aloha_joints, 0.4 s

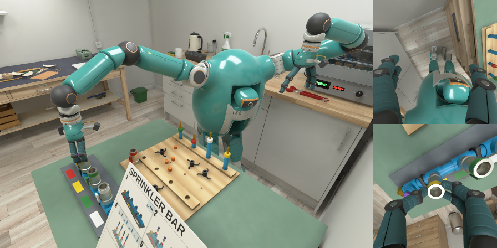R joints 27 118 -58 62 136 -70 -44, 246 -762 138, 2 -2 -100, 100 -2 2, 23, tips 0 -20 145, 12 19 146, -12 20 147. L joints 122 61 -63 114 -55 102 -3, 325 98 330, 0 0 -100, 0 -100 0, 126, tips 0 75 145, 12 -74 147, -12 -74 147. Torso joints 467. Base. Camera 899 -597 635, -79 29 -53, 34 94 2
[2.129, 1.059, -1.104, 1.994, -0.963, 1.772, -0.049, 1.00, 0.000, 0.075, 0.145, 0.012, -0.074, 0.147, -0.012, -0.074, 0.147, 0.479, 2.066, -1.007, 1.090, 2.374, -1.229, -0.768, 0.18, 0.000, -0.020, 0.145, 0.012, 0.019, 0.146, -0.012, 0.020, 0.147, 0.467, 0.000, 0.000, 0.000]

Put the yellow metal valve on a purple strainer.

[2.131, 1.058, -1.103, 1.994, -0.962, 1.772, -0.048, 1.00, 0.000, 0.075, 0.145, 0.012, -0.074, 0.147, -0.012, -0.074, 0.147, 0.423, 2.066, -0.959, 1.092, 2.376, -1.227, -0.016, 0.06, 0.000, -0.005, 0.139, 0.012, 0.009, 0.142, -0.012, 0.007, 0.142, 0.467, 0.000, 0.000, 0.000]
